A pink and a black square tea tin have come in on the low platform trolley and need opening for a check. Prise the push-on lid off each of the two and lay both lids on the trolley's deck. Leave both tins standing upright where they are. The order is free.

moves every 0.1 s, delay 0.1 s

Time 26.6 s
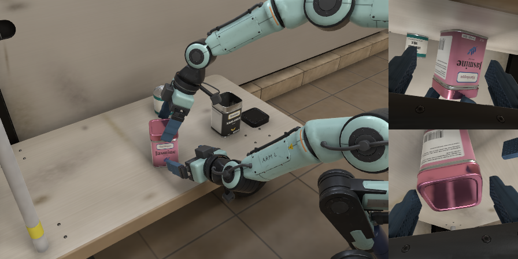C536 R483646448458591494514500401094e572558434 L497660436447541574419500441094e575586361

R499501500500500500460
R500500500500500500460
R500500500500500500460
R500500500500500500490
R500500500500500500490
R500500500500500500490
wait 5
R500497500
R500493499500499500500
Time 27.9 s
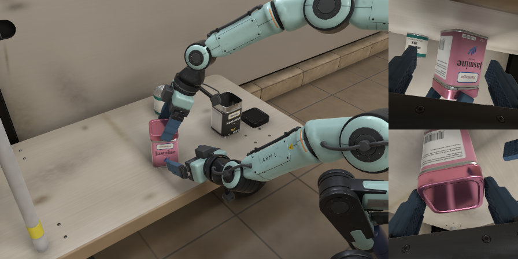C536 R482646448458591494514500401081e572559434 L497660436447541574419500441094e575586361

R503491498500493500500
R506491497500486500500
R511494497500479500500
R514497496500476500500
R516498494500475500500
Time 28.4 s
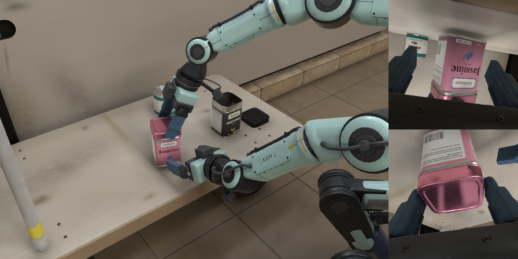C536 R484644448459591489525500403081e573557436 L497660436447541574419500441094e575586361

R517499492500475500500
R518500488500478500500
R518502484500482500500
R518503481500489500500
R517505479
